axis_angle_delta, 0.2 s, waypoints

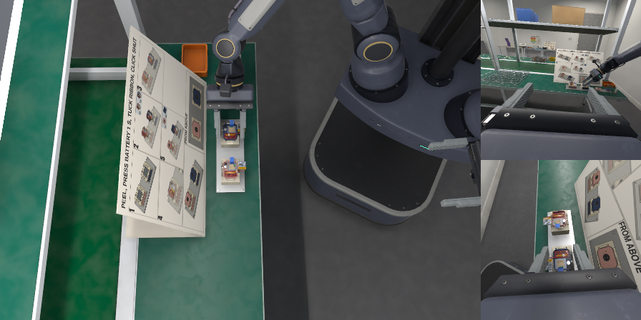R 433 -413 56, 59 32 -74, 47 -88 -1, 48. L 379 44 237, 52 -85 -7, -85 -52 -2, 110. Base. Camera 827 -190 1134, -30 -15 -94, -46 89 1

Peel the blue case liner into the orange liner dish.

right position: -1.4 -0.6 1.1; rotation: 0.43 -0.90 0.05 5.3
left position: 0.0 0.0 0.0; rotation: -0.51 -0.86 0.08 0.1
base: 0.0 0.0 0.0
